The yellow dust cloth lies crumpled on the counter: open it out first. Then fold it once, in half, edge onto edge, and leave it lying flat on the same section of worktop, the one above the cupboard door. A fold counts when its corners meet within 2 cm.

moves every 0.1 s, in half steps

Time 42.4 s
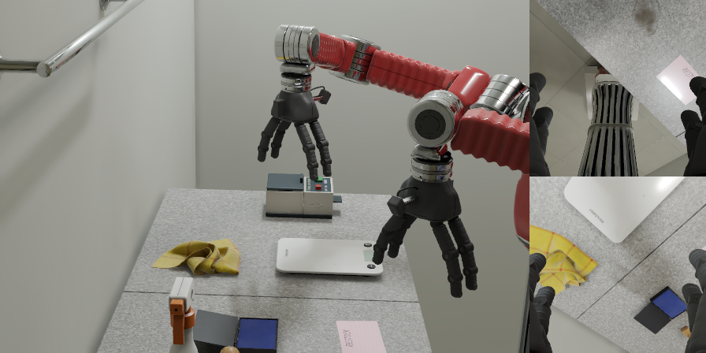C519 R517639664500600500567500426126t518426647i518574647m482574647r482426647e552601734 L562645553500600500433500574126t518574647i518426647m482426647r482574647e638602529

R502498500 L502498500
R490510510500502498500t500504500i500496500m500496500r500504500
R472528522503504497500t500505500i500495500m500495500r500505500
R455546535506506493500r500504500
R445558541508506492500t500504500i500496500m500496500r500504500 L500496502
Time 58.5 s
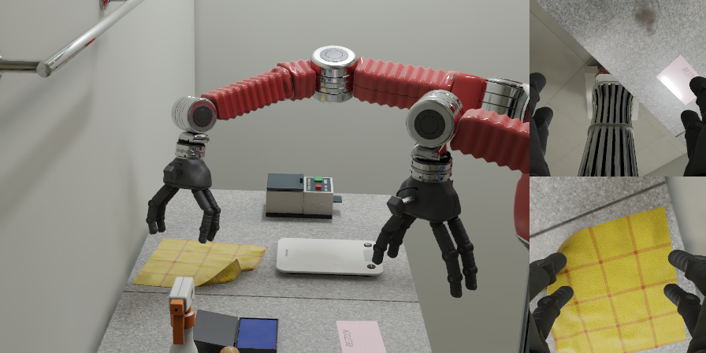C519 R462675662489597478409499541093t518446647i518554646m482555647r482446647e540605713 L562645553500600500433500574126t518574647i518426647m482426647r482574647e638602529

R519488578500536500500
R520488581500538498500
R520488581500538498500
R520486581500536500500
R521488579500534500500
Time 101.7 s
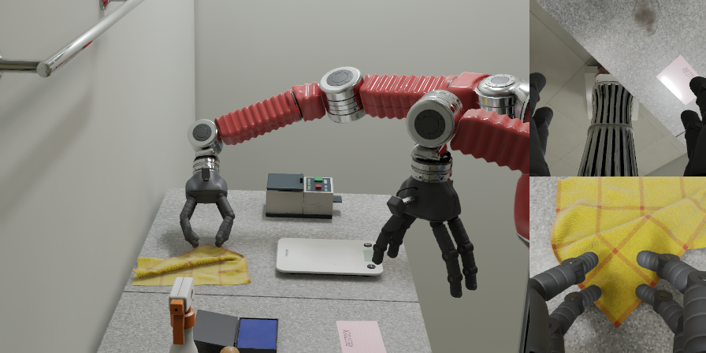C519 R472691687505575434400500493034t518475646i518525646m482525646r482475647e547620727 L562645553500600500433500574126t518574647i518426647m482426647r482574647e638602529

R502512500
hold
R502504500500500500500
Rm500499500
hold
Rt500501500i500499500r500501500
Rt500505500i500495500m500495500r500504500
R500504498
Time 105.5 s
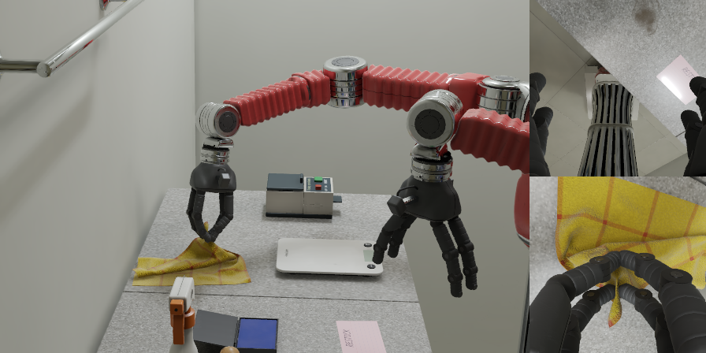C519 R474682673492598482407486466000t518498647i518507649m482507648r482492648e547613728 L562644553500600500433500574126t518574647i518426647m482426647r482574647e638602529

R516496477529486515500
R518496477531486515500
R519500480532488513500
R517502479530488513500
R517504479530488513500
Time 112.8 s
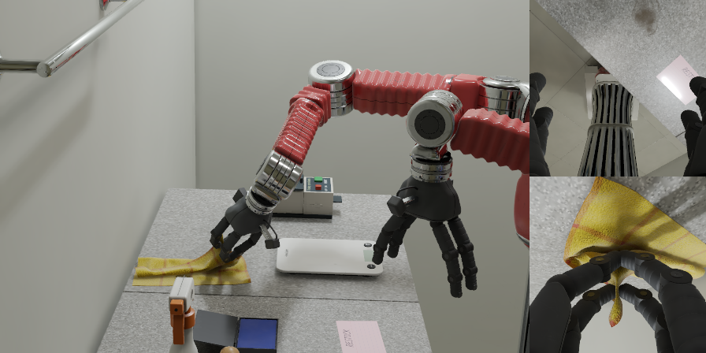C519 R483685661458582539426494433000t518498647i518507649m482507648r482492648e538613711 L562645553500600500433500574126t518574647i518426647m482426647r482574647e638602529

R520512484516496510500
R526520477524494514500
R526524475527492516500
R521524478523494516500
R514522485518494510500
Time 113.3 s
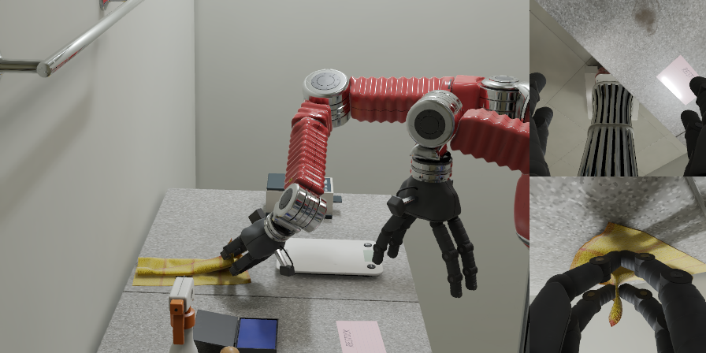C519 R489690656447568551430498429000t518498647i518507649m482507648r482492648e535616699 L562645553500600500433500574126t518574647i518426647m482426647r482574647e638602529

R508512494
R504502499503500503500
R502498500
R500498502500500500500
hold
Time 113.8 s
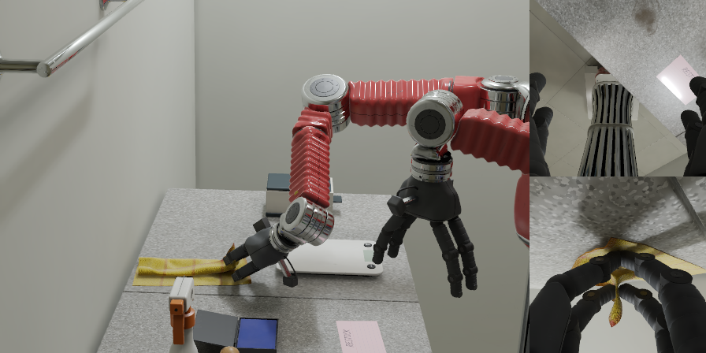C519 R489692655445564553431500428000t518498647i518507649m482507648r482492648e534618696 L562645553500600500433500574126t518574647i518426647m482426647r482574647e638602529

hold
hold
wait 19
R502494502505492495500
R503492503511486488500
R503488503516480483500
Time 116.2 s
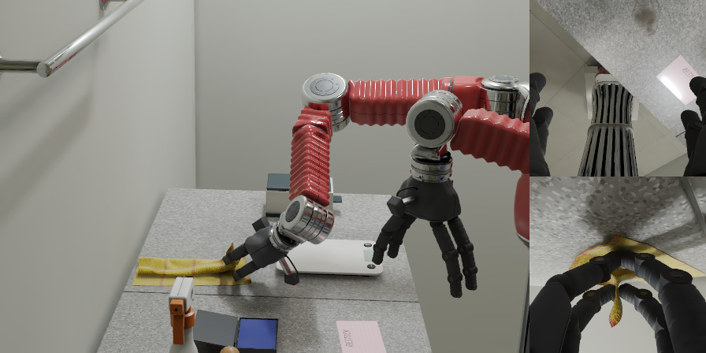C519 R489692655445564553435505425000t518498647i518507649m482507648r482492648e534617697 L562645553500600500433500574126t518574647i518426647m482426647r482574647e638602529

R503488503521478482500
R503490503521476480500e499488496
R503492503521476480500e499488496
R503492503521476480500e500486502
R503494505521476480500
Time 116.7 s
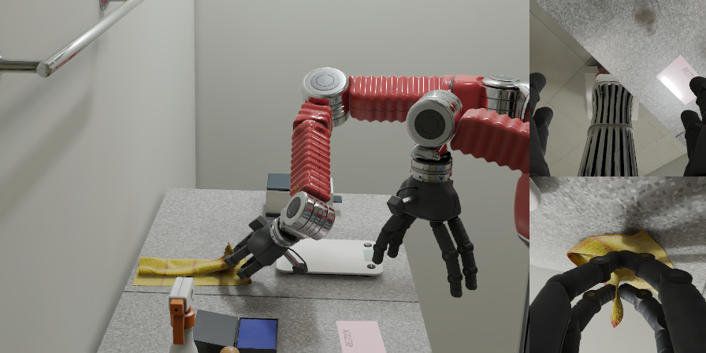C519 R490690656445564553455531416000t518498647i518507649m482507648r482492648e534614697 L562645553500600500433500574126t518574647i518426647m482426647r482574647e638602529

R501494504521476480500
R501494504521476480500
R503494505521476480500
R503494503521476480500
R503496503521476480500
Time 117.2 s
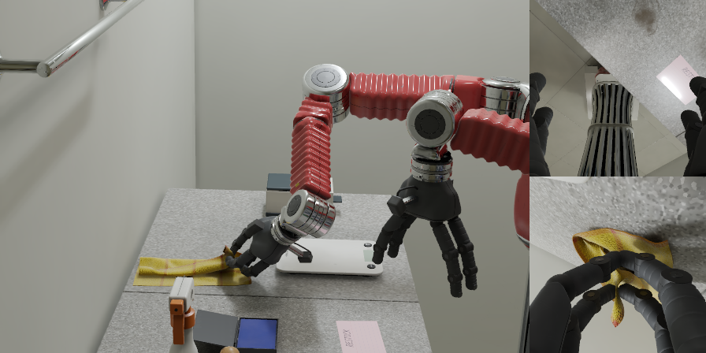C519 R490689657445564553481552417000t518498647i518507649m482507648r482492648e534612697 L562645553500600500433500574126t518574647i518426647m482426647r482574647e638602529

R503496503521474480500
R503494505521476480500
R501494504521476480500
R502494502516480483500e499488494
R502496502511486488500
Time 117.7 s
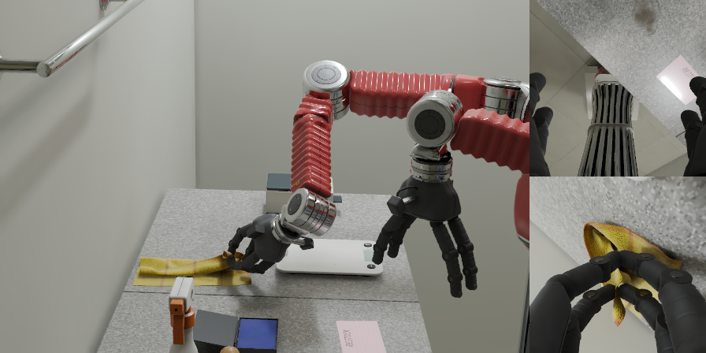C519 R490689657445564553509568427000t518498647i518507649m482507648r482492648e534610697 L562645553500600500433500574126t518574647i518426647m482426647r482574647e638602529

hold
R502498502502498498500
hold
hold
hold
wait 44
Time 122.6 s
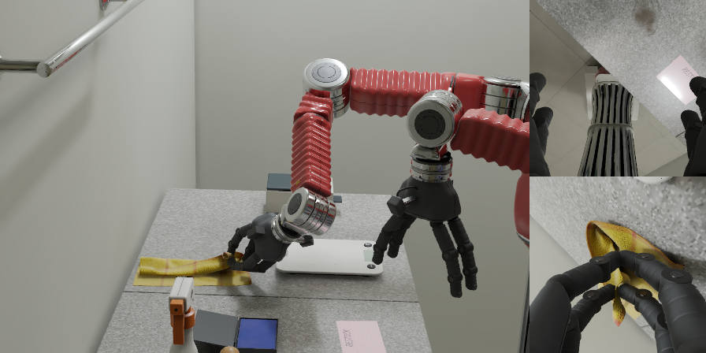C519 R490689658445564553513569429000t518498647i518507649m482507648r482492648e534609697 L562645553500600500433500574126t518574647i518426647m482426647r482574647e638602529

R502498500492510508500
R502500498482520516500
R501502496471532526500
R501504496466540533500
R499504494460546538500
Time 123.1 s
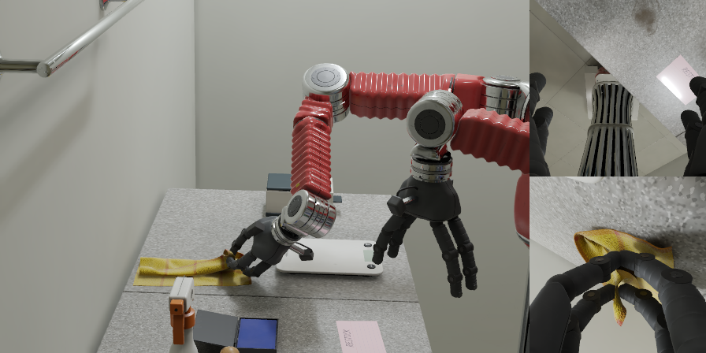C519 R490690657445564553480551417000t518498647i518507649m482507648r482492648e534612697 L562645553500600500433500574126t518574647i518426647m482426647r482574647e638602529

R499504494460546538500
R497502495460546538500
R495502495460546538500e499510496
R495500495460546538500
R495498495460546538500
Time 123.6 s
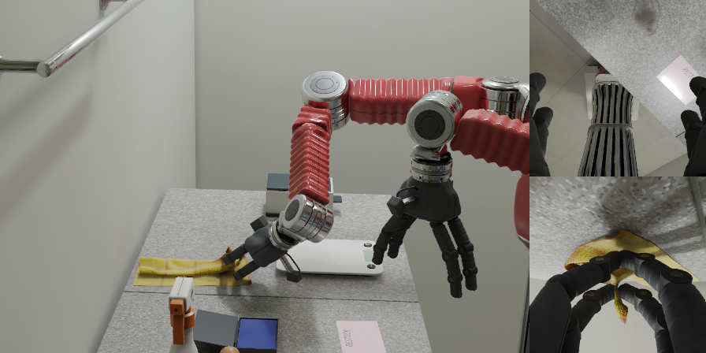C519 R489691655445564553435506424000t518498647i518507649m482507648r482492648e534616696 L562645553500600500433500574126t518574647i518426647m482426647r482574647e638602529

R495498497460546538500
R492498498461544536500
R494496499468536532500m500454462
R496496499476526523500
R498496500487514513500
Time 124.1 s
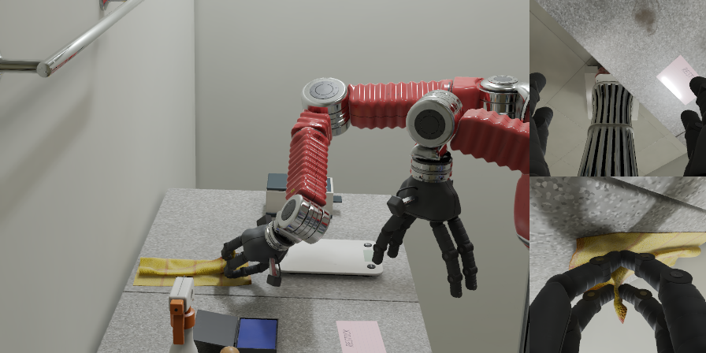C519 R487691654445564553418470451000t518498647i518507649m482507648r482492648e534619697 L562645553500600500433500574126t518574647i518426647m482426647r482574647e638602529

hold
hold
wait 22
Rt500532476i500452460m500455463r500546464
Rt500519486i500466475m500468477r500533478
Rt500496497i500494493m500495494r500506494
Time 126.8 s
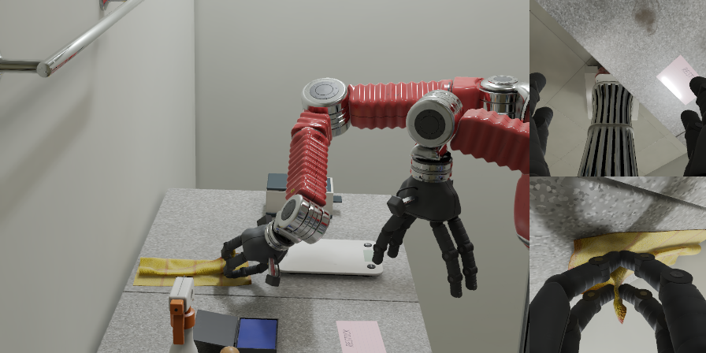C519 R487691654444564553418467453000t518496647i518506648m482508648r482492647e535620697 L562645553500600500433500574126t518574647i518426647m482426647r482574647e638602529

Rt500481500i500515498m500514499r500487499
Rt500482501i500517500m500517500r500483500
Rm500517501r500483501
Rt500495500m500507500r500493501
Ri500503500r500499500
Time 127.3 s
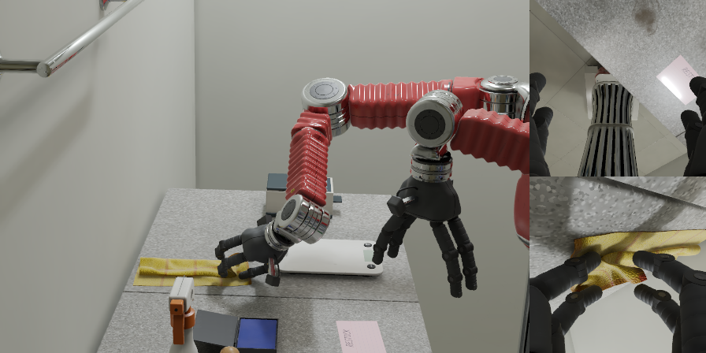C519 R487691654444564553418467453029t518477647i518522647m482524646r482476647e535620697 L562645553500600500433500574126t518574647i518426647m482426647r482574647e638602529

Rm500499500
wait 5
R504492499
R517474488e498488491
R528454476497500497500e497478493
R531440472490500490500e500472508
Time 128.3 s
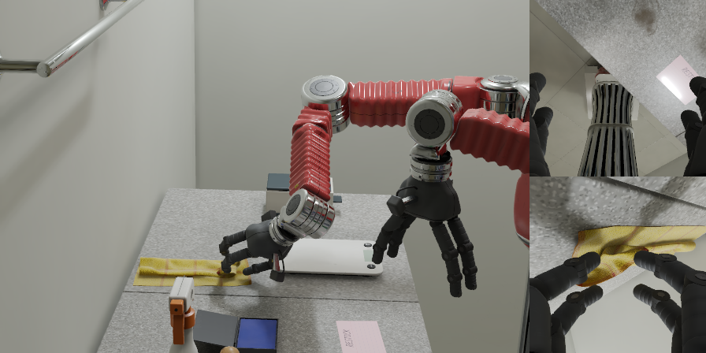C519 R490686651445565552418468453030t518477647i518523647m482523646r482477646e534617696 L562644553500600500433500574126t518574647i518426647m482426647r482574647e638602529

R528438476482500481500e503472521
R521446482477502476500
R515456489475502474500
R512464491477500474500
R510464492477500476500
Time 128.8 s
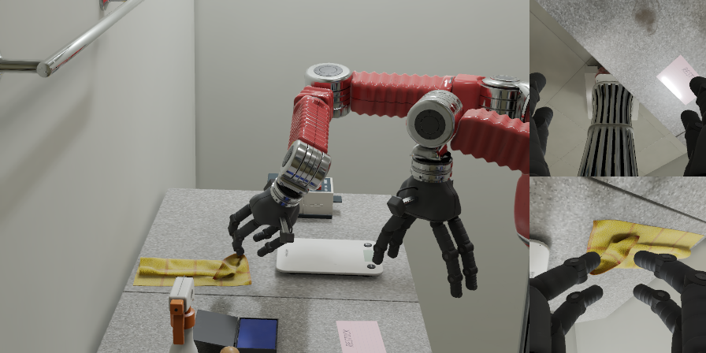C519 R496674646460583538412477459030t518477647i518523647m482523646r482477646e536611703 L562645553500600500433500574126t518574647i518426647m482426647r482574647e638602529

R507472495482500481500
R505480497487500487500
R504490499494500492500
hold
hold
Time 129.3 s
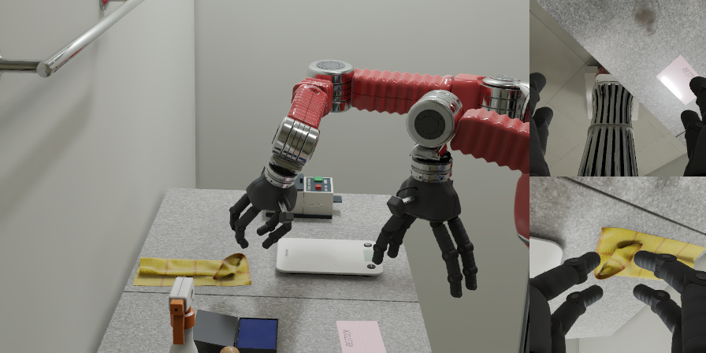C519 R497671645469591529410482461030t518477647i518523647m482523646r482477646e537610707 L562645553500600500433500574126t518574647i518426647m482426647r482574647e638602529

R500496502500502500500t500501500
R494500509497510497500t500504500i500496500m500496500r500504500
R486502517493518496500t500504499i500494499m500495499r500505499
R478506526489526493500t500513496i500481494m500482494r500518494
R475506529488530491500t500501500i500499500m500499500r500501500
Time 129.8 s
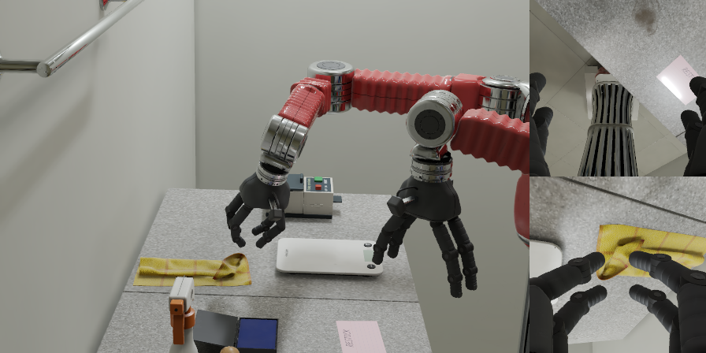C519 R494672648475593528405483473015t518484645i518515645m482516645r482484645e537611708 L562645553500600500433500574126t518574647i518426647m482426647r482574647e638602529

R474508531488534491500r500497502
R472508533487534493500m500507503
R472506531487534493500
R474506533488534491500
R474508531488534491500
